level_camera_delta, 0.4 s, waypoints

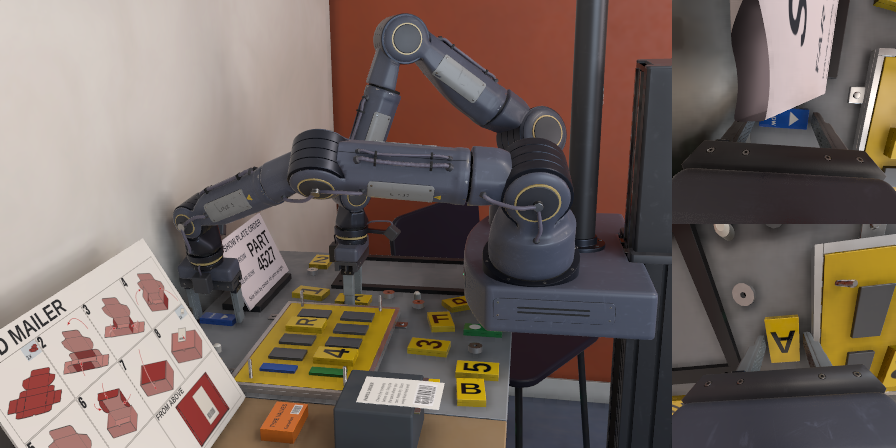R 15 597 1501, 0 100 0, -25 0 -97, 54. L -255 595 1426, 7 97 22, 96 0 -28, 80. Base. Camera 1413, -1 28 96, 100 4 0

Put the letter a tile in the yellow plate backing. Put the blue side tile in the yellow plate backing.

R500500500500500500454 L500501500500500500459 B500500500
